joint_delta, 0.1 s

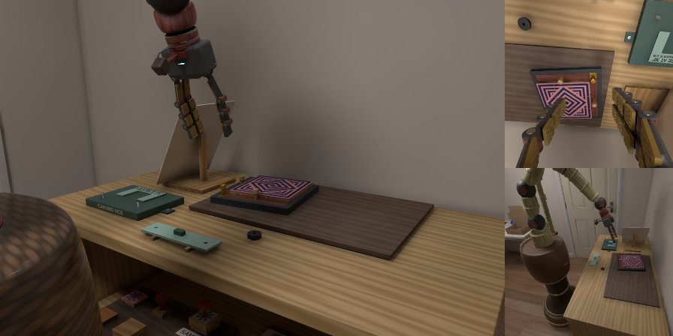R joints -22 3 34 102 -14 22 18, 581 194 194, 35 4 -94, -25 97 -5, 70. Torso joints 281. Base. Camera 14 -480 319, 70 68 -24, 69 -72 -1

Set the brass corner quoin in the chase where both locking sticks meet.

done
